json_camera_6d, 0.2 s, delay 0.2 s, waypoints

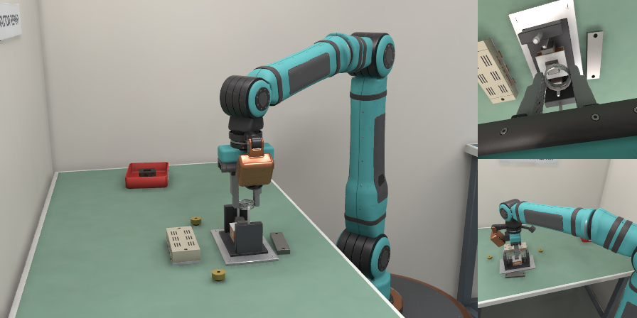R 15 89 1212, 1 96 26, 98 -7 21, 34. Camera 1359, 0 -97 -26
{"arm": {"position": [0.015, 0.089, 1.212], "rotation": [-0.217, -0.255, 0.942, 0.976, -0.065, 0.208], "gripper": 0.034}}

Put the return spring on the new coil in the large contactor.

{"arm": {"position": [0.008, 0.112, 1.211], "rotation": [-0.218, -0.254, 0.942, 0.976, -0.057, 0.210], "gripper": 0.028}}
